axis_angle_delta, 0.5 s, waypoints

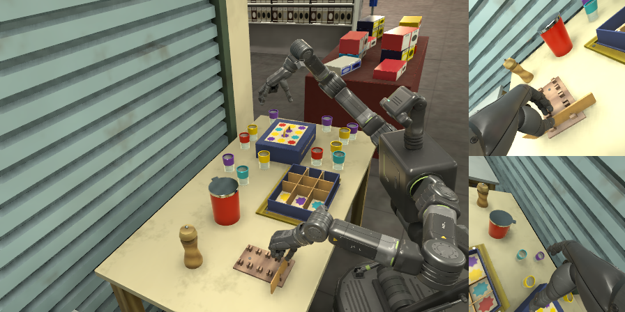R 520 -253 391, 0 0 -100, 100 0 0, 96, tips 15 -12 123, 23 106 124, 6 106 125, -10 40 66, -21 39 60. L 561 307 83, 4 -2 -100, -87 50 -5, 10, tips 15 -34 125, 23 -60 126, 7 -60 125, -10 -40 66, -22 -39 59. Base. Camera 658 1107 970, 4 -85 -52, -100 1 -8

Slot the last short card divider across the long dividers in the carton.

right position: 0.0 0.0 0.0; rotation: 1.00 0.08 -0.05 0.1; thumb: 0.0 0.0 0.0; index: 0.0 0.0 0.0; middle: 0.0 0.0 0.0; ring: 0.0 0.0 0.0; little: 0.0 0.0 0.0
left position: -0.1 -0.1 -2.1; rotation: -0.23 -0.97 -0.05 0.7; gripper: 1.0; thumb: 0.0 0.0 0.0; index: 0.0 0.0 0.0; middle: 0.0 0.1 0.0; ring: 0.0 0.0 0.0; little: 0.0 0.0 0.0
base: 0.0 0.0 0.0
